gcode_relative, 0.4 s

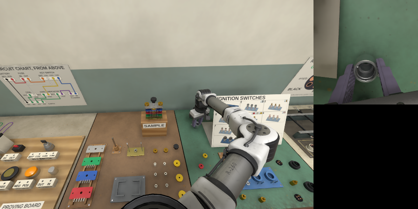R 781 -289 40, -6 -2 -100, -34 94 0, 35. Base. Camera 254 -4 685, 75 -4 -66, -5 -100 0

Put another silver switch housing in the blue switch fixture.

G91 G1 X-0.2 Y0.0 Z25.8 A0.0 B0.0 C0.0 S26.5
